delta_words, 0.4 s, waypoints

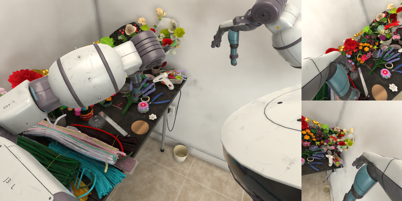R 307 442 766, 0 100 0, -29 0 96, 119, tips 21 -14 152, 30 130 154, 6 130 155. L -87 514 597, 0 100 0, 80 0 -60, 70, tips 22 -13 153, 30 -104 155, 6 -103 155. Camera 750, 1 68 73, 100 -1 0

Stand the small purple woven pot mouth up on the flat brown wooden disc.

R right 0 tipaway 0 L right 58 down 56 away 80 ccw 29 close 8t500497500i500505500m500502500
